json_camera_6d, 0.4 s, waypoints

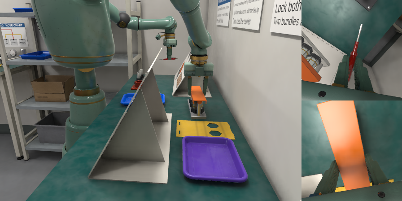R 191 -34 936, 1 94 34, 100 1 -8, 48. L 119 -278 1474, 0 94 33, -26 -32 91, 12. Base. Camera 360, -1 -94 -33
{"right": {"position": [0.191, -0.034, 0.936], "rotation": [0.077, -0.336, 0.939, 0.997, 0.013, -0.077], "gripper": 0.048}, "left": {"position": [0.119, -0.278, 1.474], "rotation": [-0.964, 0.091, -0.249, -0.265, -0.321, 0.909], "gripper": 0.012}, "base": [0.000, 0.000, 0.000]}

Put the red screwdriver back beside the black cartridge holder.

{"right": {"position": [0.191, -0.036, 0.936], "rotation": [0.077, -0.336, 0.939, 0.997, 0.013, -0.077], "gripper": 0.068}, "left": {"position": [0.096, -0.262, 1.452], "rotation": [-0.789, 0.209, -0.577, -0.614, -0.266, 0.743], "gripper": 0.000}, "base": [0.000, 0.000, 0.000]}
